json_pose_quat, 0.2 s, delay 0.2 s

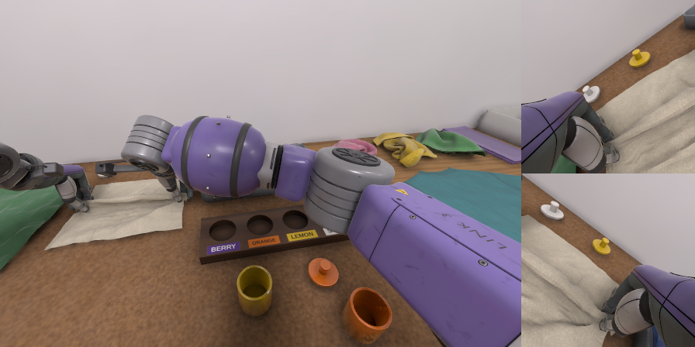R 636 103 18, 0 0 -100, 100 0 0, 0, tips 15 45 124, 22 56 127, 4 56 125, -13 48 122. L 650 314 19, 0 0 -100, -100 0 0, 0, tips 16 -38 124, 21 -50 125, 4 -45 125, -13 -47 122. Base. Head -12 35. Camera 213 -17 366, 80 -16 -58, -20 -98 0
{"right": {"position": [0.636, 0.103, 0.018], "rotation": [0.000, -0.706, -0.708, 0.000], "gripper": 0.000, "thumb": [0.015, 0.045, 0.124], "index": [0.022, 0.056, 0.127], "middle": [0.004, 0.056, 0.125], "ring": [-0.013, 0.048, 0.122]}, "left": {"position": [0.650, 0.314, 0.019], "rotation": [0.001, 0.709, -0.706, 0.001], "gripper": 0.000, "thumb": [0.016, -0.038, 0.124], "index": [0.021, -0.050, 0.125], "middle": [0.004, -0.045, 0.125], "ring": [-0.013, -0.047, 0.122]}, "base": [0.000, 0.000, 0.000], "head": [-0.202, 0.619]}

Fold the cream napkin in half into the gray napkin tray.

{"right": {"position": [0.637, 0.104, 0.056], "rotation": [-0.003, -0.706, -0.708, -0.002], "thumb": [0.020, 0.082, 0.103], "index": [0.019, 0.029, 0.114], "middle": [0.005, 0.045, 0.120]}, "left": {"position": [0.648, 0.314, 0.056], "rotation": [-0.002, 0.709, -0.706, 0.004], "thumb": [0.020, -0.074, 0.104], "index": [0.019, -0.029, 0.114], "middle": [0.005, -0.036, 0.118]}}
